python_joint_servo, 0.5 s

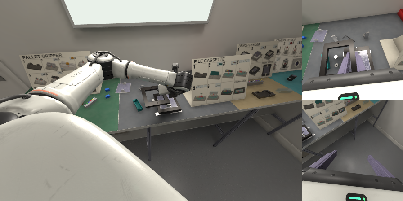R joints 47 130 -13 142 -58 62 36, 327 -328 323, 55 4 -83, 0 -100 -5, 128. L joints 84 35 -94 102 -134 102 115, 563 267 111, 44 50 -74, 76 -65 1, 20. Torso joints 401. Base. Head 36 45. Camera 136 49 513, 57 42 -71, 59 -80 0
right.servo_j([0.827, 2.264, -0.218, 2.470, -1.017, 1.086, 0.623])
right.gripper.move(0.128)
left.servo_j([1.471, 0.614, -1.642, 1.775, -2.345, 1.779, 1.999])
left.gripper.move(0.020)
torso.move(0.401)
base.move(0.000, 0.000, 0.000)
head.move(0.636, 0.785)

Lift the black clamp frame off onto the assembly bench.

right.servo_j([0.829, 2.265, -0.212, 2.466, -1.010, 1.093, 0.620])
left.servo_j([1.502, 0.989, -1.700, 2.118, -2.344, 1.789, 2.047])
left.gripper.move(0.001)
torso.move(0.399)
head.move(0.634, 0.784)
